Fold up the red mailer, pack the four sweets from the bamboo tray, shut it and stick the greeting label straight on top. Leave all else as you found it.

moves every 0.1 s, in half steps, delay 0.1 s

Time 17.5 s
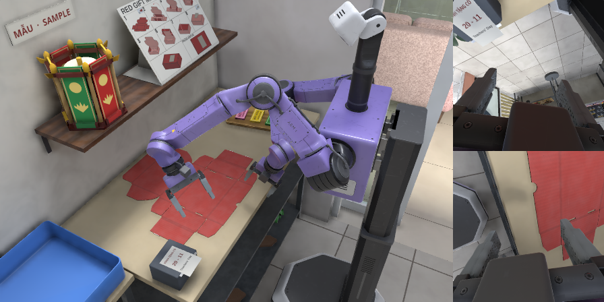C539 R521765520465591520421459545094e551706592 L471727460545583468586470541094e521638483

L522632642519564465500e435576497
L530622648527560468500e438580494
L537612652532554471500e444582491
L541598654538548476500e448586488
L540582651543542481500e452586483
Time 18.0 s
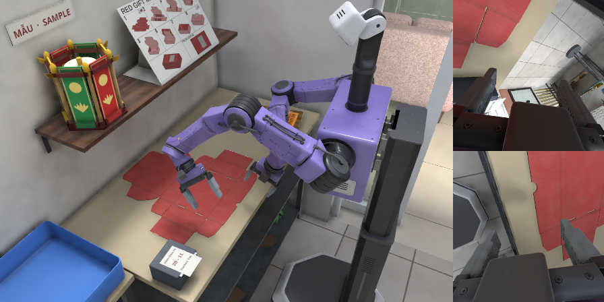C539 R521765520465591520421459545094e551706592 L477754492548577458583444493094e507656482

L535564646545532484500e460584481
L527548636546524487500e465584481
L515534623547514490500e469582476
L502522610546506493500e475580470
L488512592542498496500e479576470
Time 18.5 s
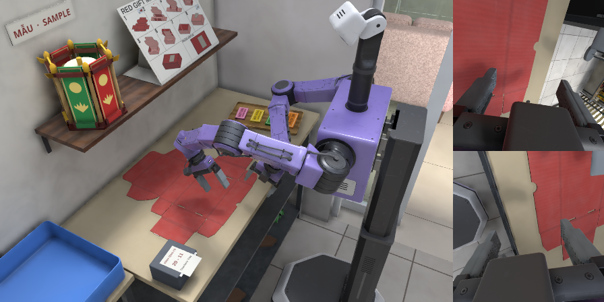C539 R521765520465591520421459545094e551706592 L483767522550583475571444457094e498675479

L476506575539494497500e485570472
Re500500500 L467502557536488500500e488564470
L460502541531484500500e491558469
L455504525527482500500e494556466
L454504513522482500500e497550470
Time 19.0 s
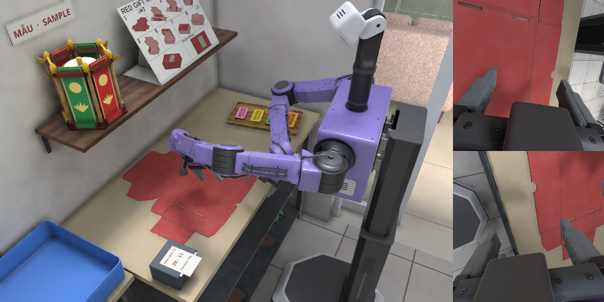C539 R521765520465591520421459545094e551707592 L477768537552585501573456448094e495690473

L456506503518482500500e498542472
L462506497513482500500e498534477
L466506492511486501500e499526479
L475506492507488499500e500518487
L481504493504492500500e502512492
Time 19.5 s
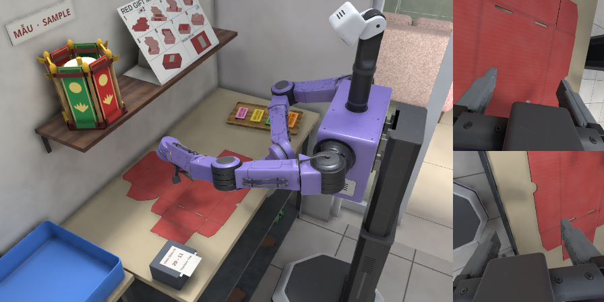C539 R521765520465591520421459545094e551707592 L468769537551584517579462452094e494700468

hold
L496500500502498501500
L500502500
hold
hold
R503502499500500500460 L498516504500500500460
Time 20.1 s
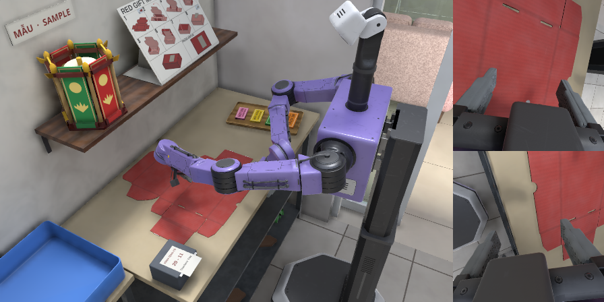C539 R521765520465591520421459545094e551706592 L466770536551584520581463454094e495701467

R504506500500500500460 L496532509500502500460
R509512500500500500467 L496550513500502500460
R511514501 L493556514500502500460
R511518501 L495556511499500502460
R513518502 L496548507499500502475
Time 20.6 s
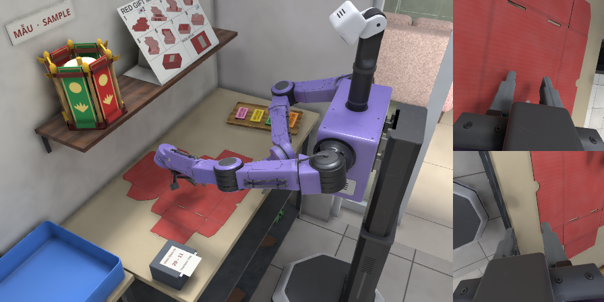C539 R522767520465591520421459545040e551707592 L465777538551584520580462453025e497706473

R515522501e504516502 L497540505
R518524500e504518500 L501532503
R518526500e504518500 L513520500
R520526501e504514500 L529510494
R517528502e504514500 L546510492
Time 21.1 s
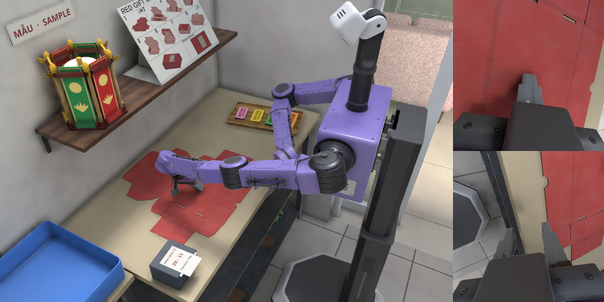C539 R526772520465591520421459545040e552710592 L465785539550584520580463454000e500710480

R515526501e504514500 L557510488
R515522501e504512497 L564508487
R513518500500502500500e503510499 L567510486
R511516501e503510499 L567508486
R509514500 L564510487
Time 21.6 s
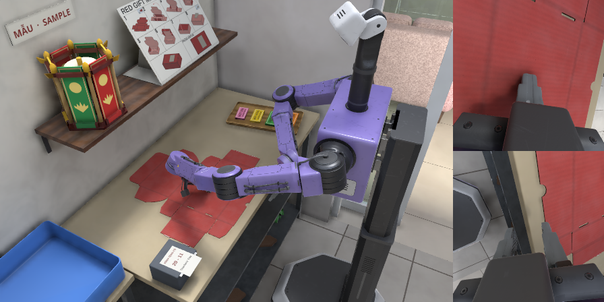C539 R529777520465591520421459546040e553713592 L475785537549585520581464454000e495706464

R508512502 L564510487
R506508501 L564510487
L562510488e501502467
R502502501 L554508489
L538508492
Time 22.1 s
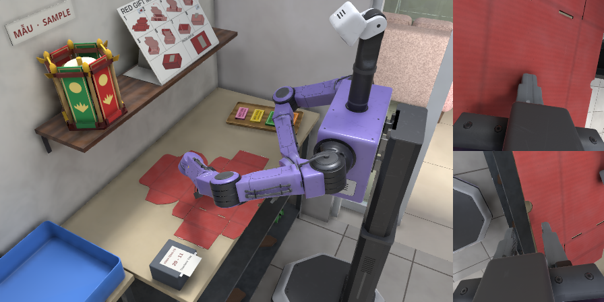C539 R531779520465591521421459546040e553714592 L488785534549585520581464454000e494704455

hold
L513508497
hold
hold
R497514510500494500500 L508510497
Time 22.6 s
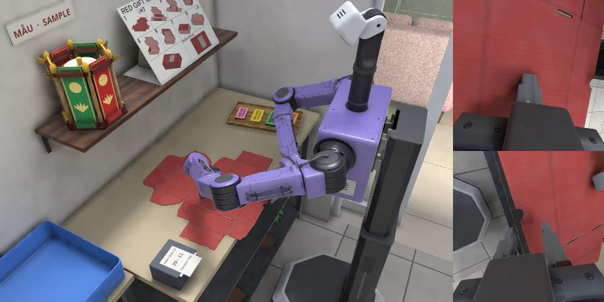C539 R531780520465591521421459546040e553714592 L492785534550584520581463454000e494704452

R495530520500490500500 L508512497
R496540522500490500500e518522522
R494540517
R484526514
R473512514
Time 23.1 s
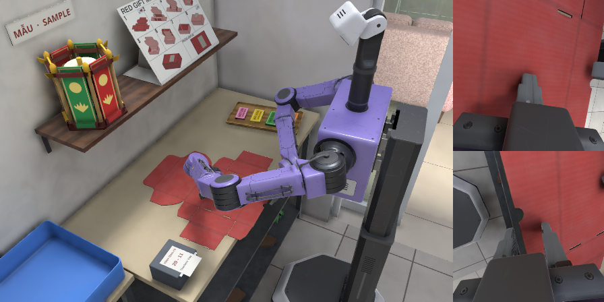C539 R530786523464591519419459542040e556717595 L492785534550584520581463454000e494704452

R474490512
R482472509e500486513
R476458513497500496500e502482519
R464452518495500491500e503476526
R450450525491500482500e507474532
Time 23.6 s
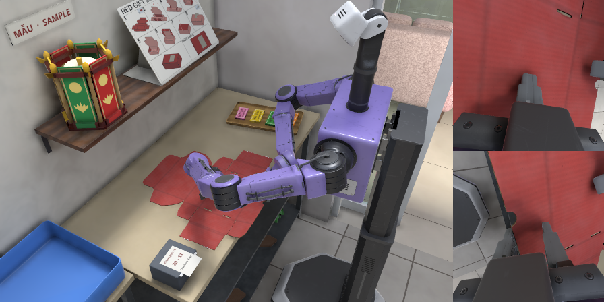C539 R527782525466593518417462542042e556715597 L492785534550584521581464454000e494704452

R441450529485500475500e508474533
R430460533487502476500e508480529
R423470538490502484500e505486518
R417484542498502499500e503494508
R416496544505500512500e501498503 L505512498
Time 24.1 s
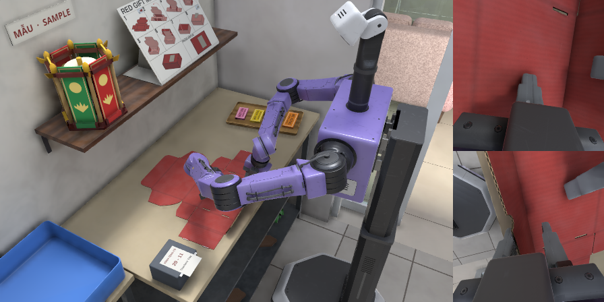C539 R514773531482598509413480544041e557710603 L492785534550584520581464454000e494704452

R425510539510500520500e501506498
R437522534513500524500e502512496
R460520523
R480508513
R499480506503502504500
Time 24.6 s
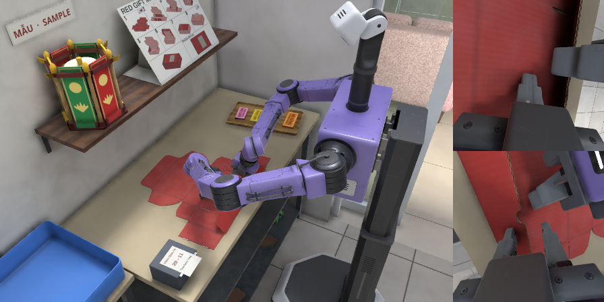C539 R502775538471594515416467542041e558712603 L492785534550584520581463454000e494704452

R513454506501506503500
R530440512496522500500e504466524
R542442523488540497500e512466535
R552454530481556493500e520472541
R554468535479566492500e524472543
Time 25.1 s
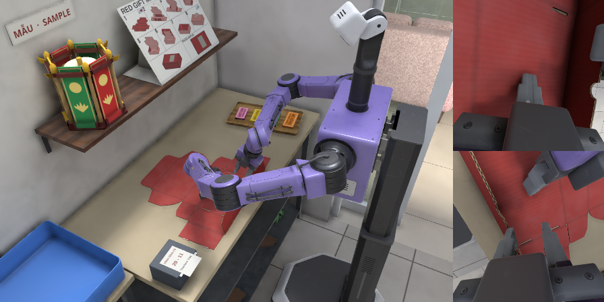C539 R507766540473595515423469556040e558707606 L492785534550584520581463453000e494704452

R555478534478570491500e526474542
R555482534478570491500e532478544
R558488531476570490500e539484548
R561496530476570490500e545490549
R565504527476570490500e550492549
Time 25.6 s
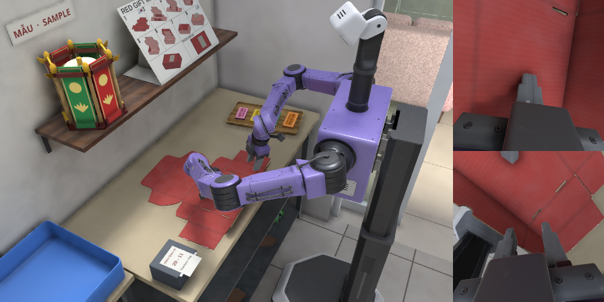C539 R519761547485598509461486591040e565701616 L492785534550584520580463453000e494704452

R567510526478570491500e556498550
R570514525478570491500e563506549
R571514524478570491500e571508550
R567514522476568490500e575510546
R563514522478564491500
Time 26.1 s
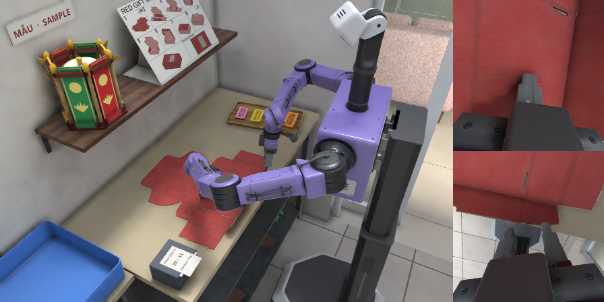C539 R535763553492600497513504599040e578702627 L492785534550584520580463453000e494704452

R551512518481552493500
R538508514487540494500
R522506506493522496500
R508502502496510498500
R502502501
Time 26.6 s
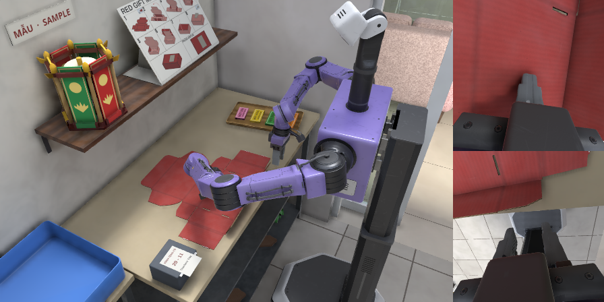C539 R544765556493599488545514588040e591702634 L492785534550584520581463454000e494704452

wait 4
R497500501
hold
hold
R497502501
hold
hold
hold
R497520501501500503460
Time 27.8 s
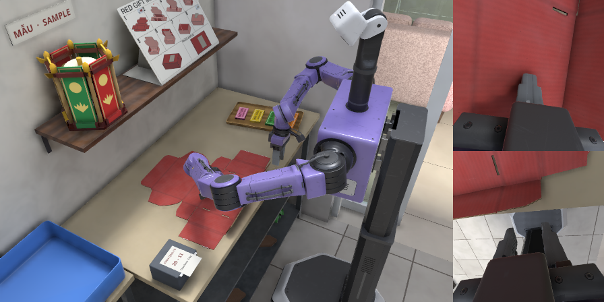C539 R544765556493599488545514588040e592702634 L492785534550584520580463454000e494704452

R495542502501500507500e510528498
R492566503501500512500e512542493
R492576503502500514500e518546495
R492570503500500513500e513538491
R489556504502500510500e512532495
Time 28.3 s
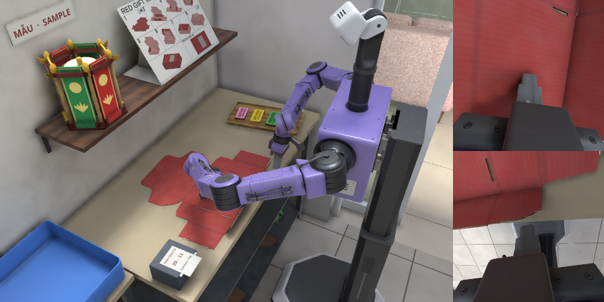C539 R543777557487598489544516588000e593708633 L492785534550584520580463454000e494704452

R474530512e502514496
R456512521500500500500
R435498528500498496500
R420494527500498491500
R410494516501498489500e439492475
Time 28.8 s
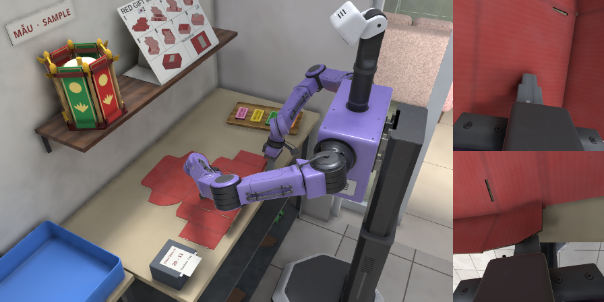C539 R535782560486598489543516589000e592711632 L492785534550584520581463454000e494704452

R405496498500498487500e425502461
R409498476500498482500e415508447
R419498456499498479500
R445500431496498476500
R472500417496498476500
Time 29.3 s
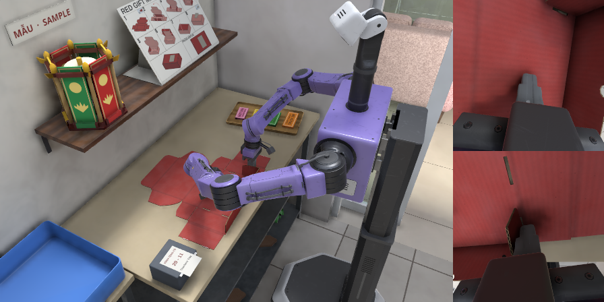C539 R516781557499599489543511590000e576711623 L492785534550584520581463454000e494704452

R498500417495498478500e442506441
R514500431497500483500e465508458
R516500459
R507498481499500497500
R495482502499500502500
